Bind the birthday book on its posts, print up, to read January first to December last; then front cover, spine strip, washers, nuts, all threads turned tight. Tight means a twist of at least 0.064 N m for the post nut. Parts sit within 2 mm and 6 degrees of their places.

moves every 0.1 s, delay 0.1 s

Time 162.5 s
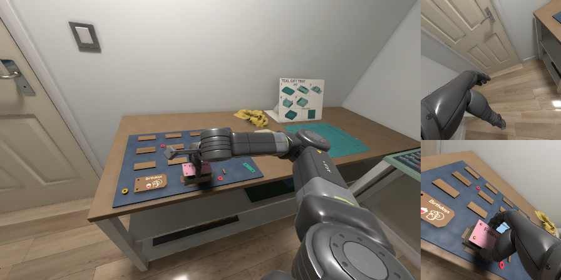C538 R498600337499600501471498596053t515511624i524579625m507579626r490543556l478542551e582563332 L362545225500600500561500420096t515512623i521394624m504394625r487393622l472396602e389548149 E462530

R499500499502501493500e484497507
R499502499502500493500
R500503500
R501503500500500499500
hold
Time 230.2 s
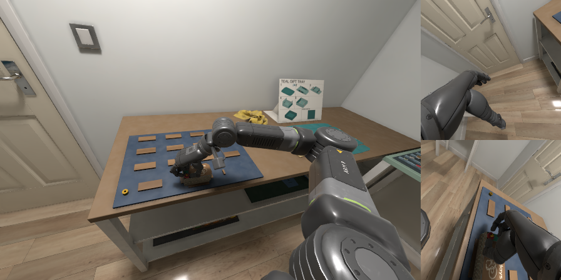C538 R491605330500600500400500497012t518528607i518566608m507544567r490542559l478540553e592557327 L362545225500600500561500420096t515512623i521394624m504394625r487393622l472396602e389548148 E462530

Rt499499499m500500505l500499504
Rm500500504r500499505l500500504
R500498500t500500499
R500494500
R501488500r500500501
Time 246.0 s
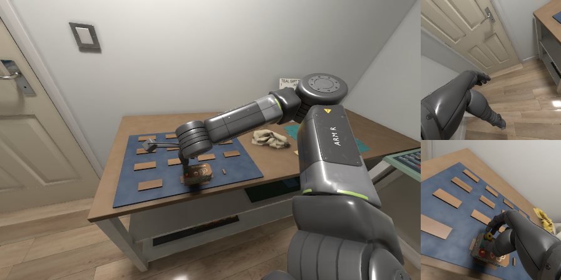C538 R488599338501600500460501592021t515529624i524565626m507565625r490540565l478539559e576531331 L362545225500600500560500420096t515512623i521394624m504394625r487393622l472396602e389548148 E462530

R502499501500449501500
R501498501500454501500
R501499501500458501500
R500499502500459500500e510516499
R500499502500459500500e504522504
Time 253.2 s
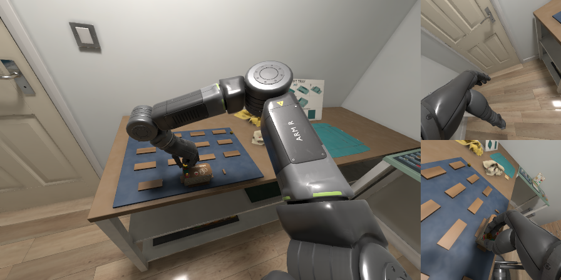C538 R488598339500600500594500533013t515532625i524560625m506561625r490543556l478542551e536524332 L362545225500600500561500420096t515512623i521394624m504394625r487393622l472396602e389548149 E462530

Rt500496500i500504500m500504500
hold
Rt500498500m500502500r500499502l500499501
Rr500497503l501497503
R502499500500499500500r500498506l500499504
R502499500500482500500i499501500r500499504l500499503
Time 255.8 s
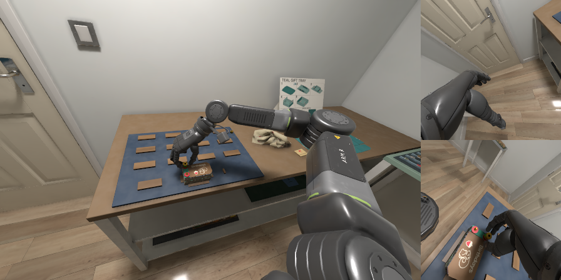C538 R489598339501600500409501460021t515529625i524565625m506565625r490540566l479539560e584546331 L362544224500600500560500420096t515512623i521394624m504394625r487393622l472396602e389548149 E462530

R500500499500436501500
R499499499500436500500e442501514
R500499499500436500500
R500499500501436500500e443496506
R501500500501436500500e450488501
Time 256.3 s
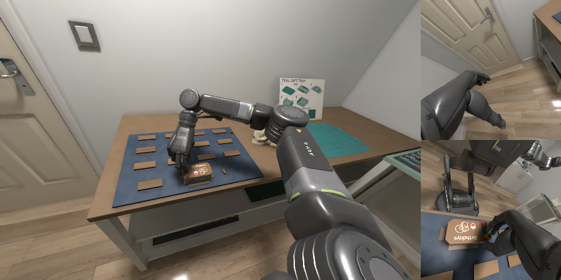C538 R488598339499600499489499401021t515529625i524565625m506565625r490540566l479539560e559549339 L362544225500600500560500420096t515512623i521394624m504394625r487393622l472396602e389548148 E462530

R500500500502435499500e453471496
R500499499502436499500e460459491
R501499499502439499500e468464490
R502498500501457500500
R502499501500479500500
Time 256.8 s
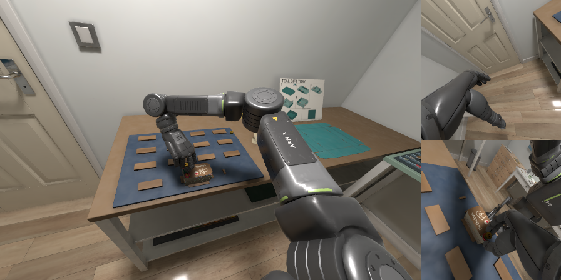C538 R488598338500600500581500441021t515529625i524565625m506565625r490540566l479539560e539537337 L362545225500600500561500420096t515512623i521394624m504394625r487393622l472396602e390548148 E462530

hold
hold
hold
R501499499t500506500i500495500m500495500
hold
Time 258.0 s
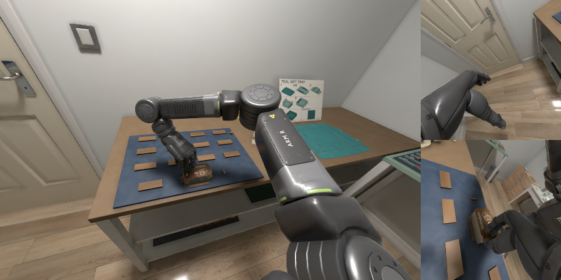C538 R488599339500600500590500456010t515535624i524561625m506561625r490540565l479539558e537536337 L362546225500600500561500420096t515512623i521394624m504394625r487393622l472396602e390548148 E462530

R502499500500533500500r500500497l500500497e510503502
R502499500500553500500
R502499501500562500500t502511497r500500497l500500498e529503503
R502499500500563501500l500501498
R502499500500564501500r500501497e546501500
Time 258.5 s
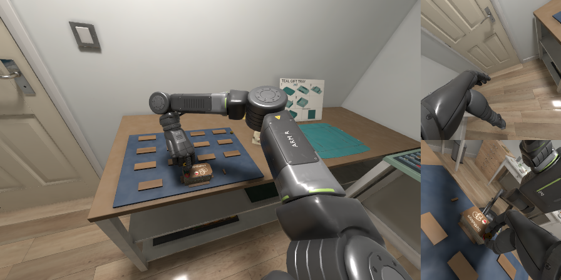C538 R488598339500600500553500415010t514535624i524560625m506560625r490540560l479539554e544537337 L362545225500600500561500420096t515512623i521394624m504394625r487393622l472396602e390548148 E462530

R502499499500565501500
R502499500499564500500l500501498e555499493
R502499499499564501500r499501498
R502499499500564501500
R502499499500562501500
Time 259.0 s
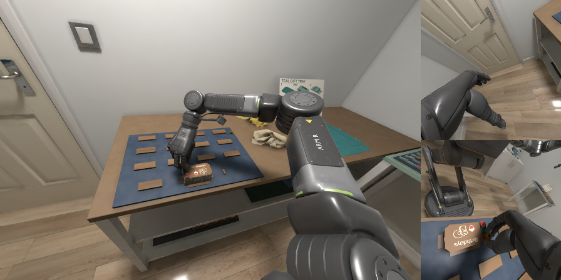C538 R488599339501600500452500412010t515535624i524560625m506559625r490541557l479541552e567538335 L362545225500600500561500420096t515512623i521394624m504394625r487393622l472396602e389548148 E462530

R501499499500556501500r500502499l500501500
R501499499500551500500
R501499499500546500500
R500499499500543500500
R500499498500540501500e510496493
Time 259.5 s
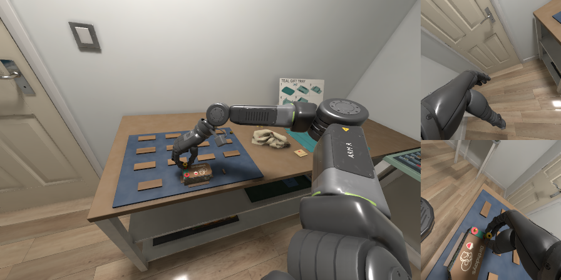C538 R489599339501600500401501485010t515535624i524560625m506559625r490543556l478542551e586537328 L362545225500600500561500420096t515512623i521394624m504394625r487393622l472396602e389548149 E462530

R500499498500540500500e506504498
R501500499500541500500e501514503
R500500500500542500500e494516508
R500500500500544500500
R500499500500548500500
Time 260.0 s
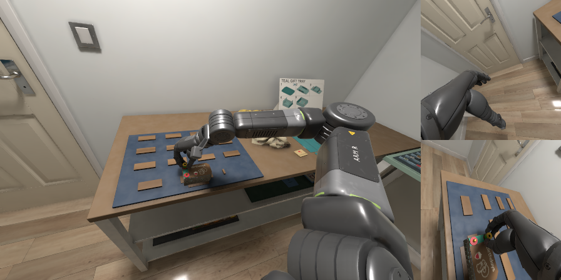C538 R488599338500600500413500549010t514535624i524560625m506559625r490543556l478542551e588540328 L362545225500600500560500420096t515512623i521394624m504394625r487393622l472396602e389548149 E462530

R500500500500553500500
R500500500500558499500e445481517
R500500500500562499500
R500499500500564499500e430482511
R500499500500565499500
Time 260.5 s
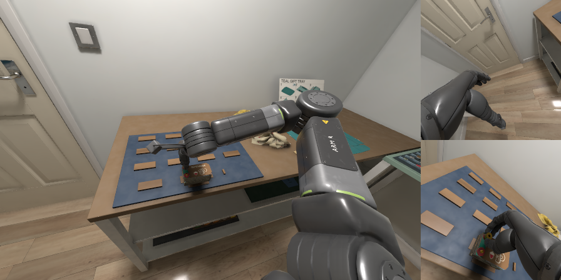C538 R488599338499600499481500598010t514535624i524560625m506559625r490543556l478542551e569535335 L362545225500600500561500420096t515512623i521394624m504394625r487393622l472396602e389548149 E462530

R500500500500565498500t503511496e437482499 Le500500499
R501500500499565498500e443477493
R501499500500565499500e451473488
R501499500500561499500e461477487
R501499500500542499500e474485490
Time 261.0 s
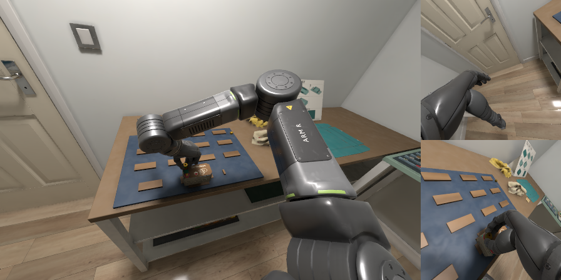C538 R488599339499600500576501565010t515535624i524560625m506559625r490543556l478542551e542526334 L362545225500600500561500420096t515512623i521394624m504394625r487393622l472396602e390548149 E462530

hold
R502499500499505500500
hold
hold
Rt501506498i499497499m500498499
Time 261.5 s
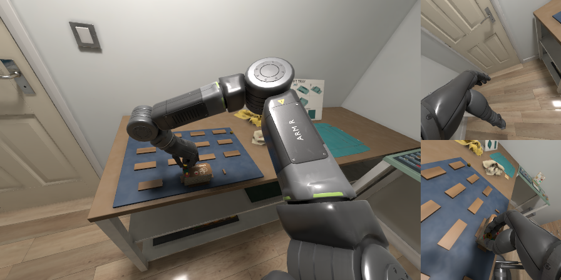C538 R488599339500600500595500532010t515535624i524560625m506559625r490543556l478542551e536522332 L362545225500600500561500420096t515512623i521394624m504394625r487393622l472396602e390548149 E462530

Rt499500500i500499500m500500501
Rt500499500i500501500m500501500
Rt500499500i500502500m500502500
Rt501498500i500503500m500502499
Rt501498500i500503500m500503500
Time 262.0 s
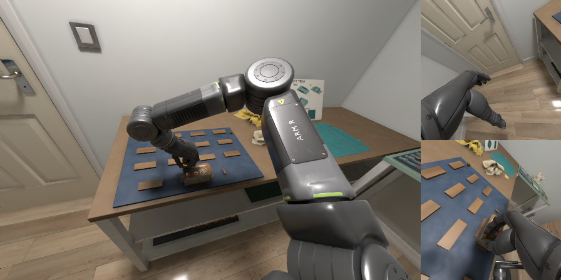C538 R488599339500600500595500533013t514532624i524561625m506561625r490543556l478542551e536522332 L362545225500600500561500420096t515512623i521394624m504394625r487393622l472396602e389548149 E462530

Rt501498500
Rt500498500m500503500r500499502l500499501
Ri500501500r500496503l500499503
Rr500499505
R501499499500487500500r500499503l501499505
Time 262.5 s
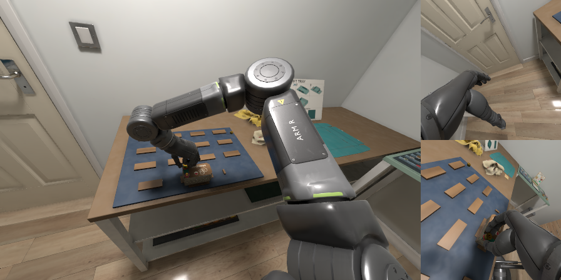C538 R488599339500600500595500533019t515530624i524564625m506564625r490542557l478541552e536522331 L362545225500600500561500420096t515512623i521394624m504394625r487393622l472396602e390548149 E462530

R502500500500465500500r500501505e512492498
R502499500500445500500r500499505l500500503
R503499499500437500500r500499505l500500502
R502499499500436501500r500500502l500500502e546498501
R502499499500436501500r500500501e558512504
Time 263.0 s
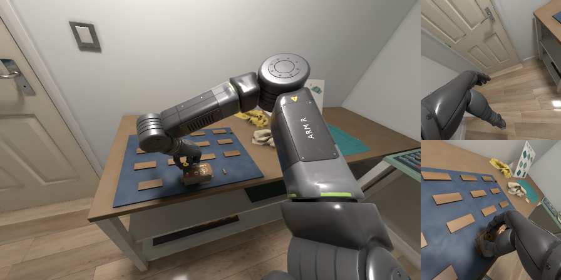C538 R489599339500600500560500580020t515529624i524565625m506565625r490540565l478540558e544519331 L363545225500600500561500420096t515512623i521394624m504394625r487393622l472396602e390548149 E462530

R501499500500436500500
R502500500500436500500l501499501e572536501
R502499501500438501500
R502499501500442501500
R502499501501446501500
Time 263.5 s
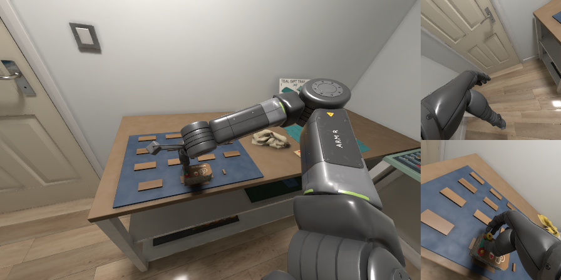C538 R488599338501600499461501592020t515529624i524565625m506565625r490540566l479539560e574530332 L362545225500600500560500420096t515512623i521394624m504394625r487393622l472396602e389548149 E462530

R501499501500452501500
R501499501500456501500
R500499502500458501500
R501499502500459501500e506513499
R501499502500459500500e500519505
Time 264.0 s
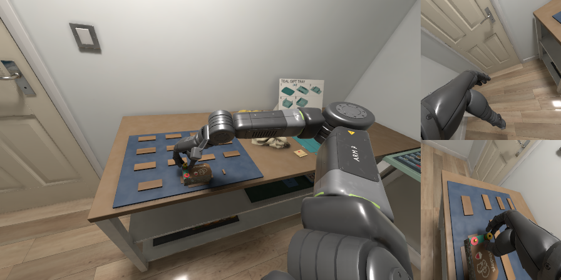C538 R488599338500600500407500536020t515529624i524565625m506565625r490540566l479539560e589539327 L362545225500600500561500420096t515512623i521394624m504394625r487393622l472396602e389548149 E462530

R501500501500458500500e493524508 Le499502501
R501499500500453500500e484526512
R501499500500448500500
R500500499500443500500
R499500500500439501500
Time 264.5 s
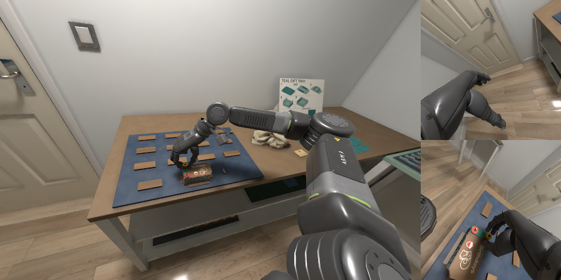C538 R489599339501600500406501465020t515529624i524565625m506565625r490540566l479539560e585549331 L362545225500600500560500420096t515512623i521394624m504394625r487393622l472396602e389548148 E462530

R499499500500436501500
R500499500500435501500e444501515
R500499499500435500500e441494511
R500499499501435500500
R500499499501436500500e447490503
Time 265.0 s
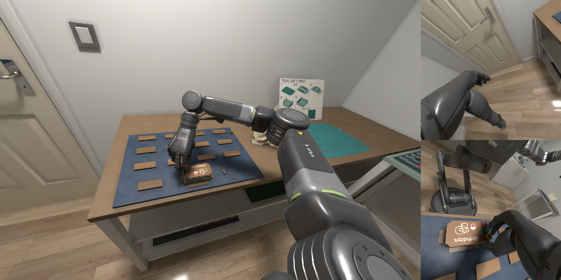C538 R488599339499600499493499400020t515529624i524565625m506565625r490540566l479539560e556550339 L362545225500600500561500420096t515512623i521394624m504394625r487393622l472396602e389548148 E462530

R500499500502435500500e453475498
R500499500502435499500e457461493
R501498500502436499500e465459490
R502498500501451499500
R502499500500473500500
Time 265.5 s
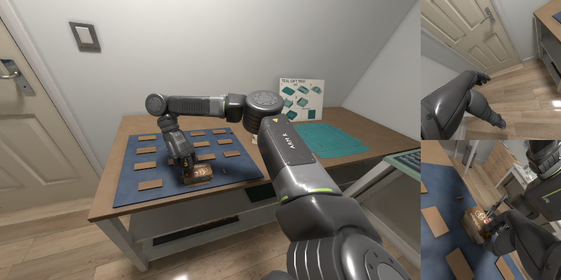C538 R488599338500600500577500436020t515529624i524565625m506565625r490540566l479539560e540539337 L362545225500600500561500420096t515512623i521394624m504394625r487393622l472396602e390548148 E462530

R502500501
R502500501500499500500
hold
Rt500503500i500497500m500497500
Rt500505500i500495500m500495500
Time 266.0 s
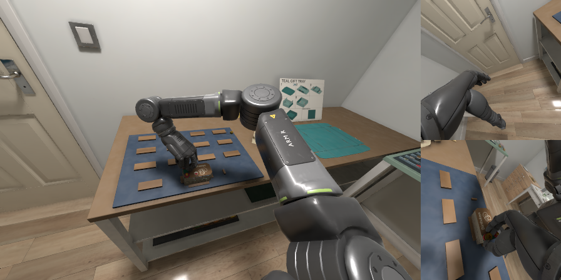C538 R488599339500600500590500457020t515529624i524565625m506565625r490540566l479539560e537536337 L362545225500600500560500420096t515512623i521394624m504394625r487393622l472396602e389548148 E462530

hold
Rt500504500i500495500m500495500
Rt500499500i500499500m500495500
Rt500502499i499499499m500499499
Rt500507498i499497499m500498499r500500499l500500499
Rt501509497m500498498r500500497l500500497
R501499500500505500500t501508498l501500497
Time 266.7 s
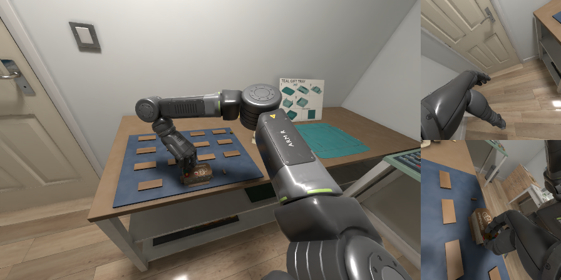C538 R488599339500600500590500456011t515533624i524560625m506560625r490540565l479539559e537536337 L362545225500600500561500420096t515512623i521394624m504394625r487393622l472396602e389548148 E462530

R501499500500526500500i499496498m500497498r500500497e505501501
R502499500500548500500r500500497l501501497
R502499501500561501500e528503503
R502499500500564501500r500500497
R502499500500564500500t501508498i500496499m500496499r500500497l500500498e542502501
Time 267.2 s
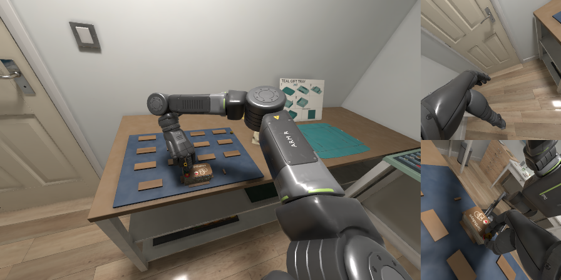C538 R488599339500600500558500418011t515534624i523560625m506560625r490540561l479540555e543538338 L362545225500600500561500420096t515512623i521394624m504394625r487393622l472396602e390548148 E462530

R502499500500564500500t501509498i499495499l500500498
R502499500500564501500t502510497m500495498r500501498l500500498e555499494
R502499500500564501500l500501498
R502499499500565501500i499494498r499501499e558498485 Le501500500
R502499499500563501500
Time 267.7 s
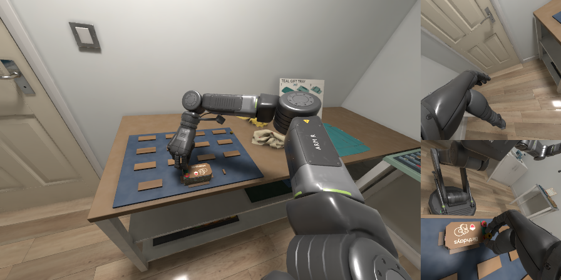C538 R488599339501600501457501410010t515535624i524560625m507560625r491541558l479540552e566538336 L362545225500600500560500420096t515512623i521394624m504394625r487393622l472396602e389548148 E462530

R502499499500558501500r499501499l500501499e546494481
R501499499500553501500
R501499499501547501500
R501499499501543501500r500501499e517486487
R501499499500539501500e510486490
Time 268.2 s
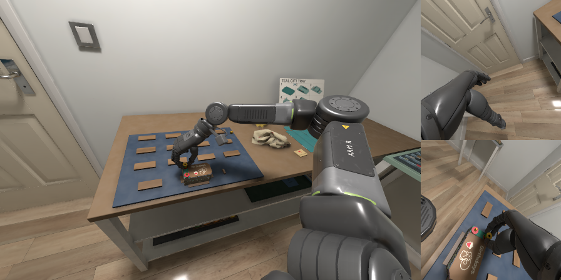C538 R489599339500600500402500481010t515535624i524560625m507560625r490542557l478542551e585535328 L362545225500600500561500420096t515512623i521394624m504394625r487393622l472396602e389548148 E462530

R501499499500537500500e506495495
R501500499500537500500e502510501
R500499499500539500500e498517506
R501499500500541500500e493515509
R501500500500546500500e481517515
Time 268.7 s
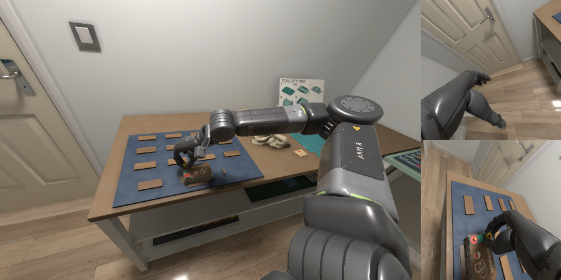C538 R489599338500600500409500542010t515535624i524560625m507560625r490542556l478542551e588535327 L362545225500600500560500420096t515512623i521394624m504394625r487393622l472396602e389548148 E462530

R500500500500553500500
R500499500500559500500
R500499500500562500500
R500500500500564500500e432482513 Le500500501
R500500500500564500500
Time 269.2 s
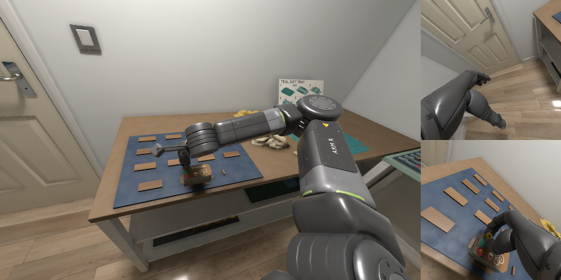C538 R488600339500600500474500596010t515535624i524560625m507560625r490542556l478542551e571538335 L362546225500600500561500420096t515512623i521394624m504394625r487393622l472396602e389548148 E462530

R500499500500565499500e435479501 Le500500501
R500500500500565499500e441474494
R500499500500565499500e448469488
R501499500499564500500e457476487
R501498500499550500500e471484490
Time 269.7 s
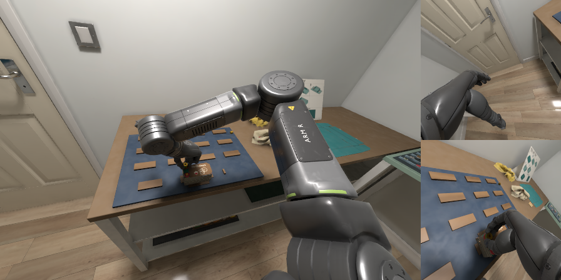C538 R488599338500600501570500571010t515534624i524559625m507560625r490542556l478542551e543526334 L362545225500600500561500420096t515512623i521394624m504394625r487393622l472396602e390548148 E462530

R501499500499527500500
R501499500500509500500t503510497i499495499m499495498r500501500
hold
hold
Rt502507498i499496499m500497499
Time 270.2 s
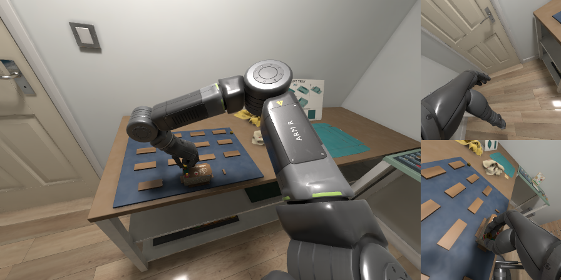C538 R488599339500600500595500532010t515534624i524560626m506560625r490543556l478542551e535523332 L362545225500600500561500420096t515512623i521394624m504394625r487393622l472396602e390548148 E462530

Rt500502500i500499500m500499500
Rt500499500i500501500m500501500
Rt500499500i500501500m500502500
Rt500498500i500502500m500502500
Rt500498500i500503500m500503500
Rt500497500
Ri500502500r500499502l500499501
Rt500498500r500498506l500498505
